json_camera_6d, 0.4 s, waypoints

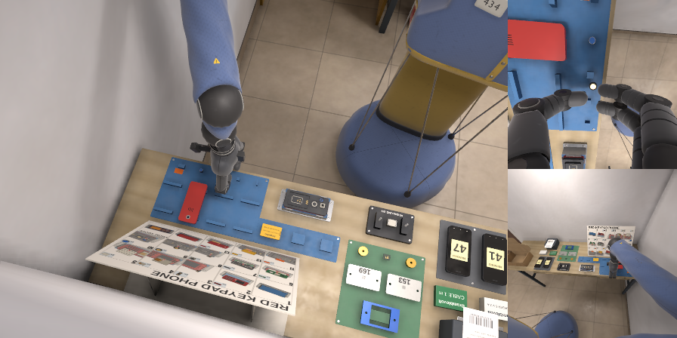R -67 10 1063, 3 37 93, 24 -90 35, 14, tips 0 -19 158, 15 18 160, -15 18 160. Base. Camera 1012, -3 -38 -92
{"arm": {"position": [-0.067, 0.010, 1.063], "rotation": [-0.970, -0.215, 0.116, 0.243, -0.905, 0.351], "gripper": 0.014, "thumb": [0.000, -0.019, 0.158], "index": [0.015, 0.018, 0.160], "middle": [-0.015, 0.018, 0.160]}, "base": [0.000, 0.000, 0.000]}

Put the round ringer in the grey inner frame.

{"arm": {"position": [-0.067, 0.014, 1.075], "rotation": [-0.968, -0.217, 0.125, 0.248, -0.904, 0.348], "gripper": 0.014, "thumb": [0.000, -0.019, 0.158], "index": [0.015, 0.018, 0.160], "middle": [-0.015, 0.018, 0.160]}, "base": [0.000, 0.000, 0.000]}
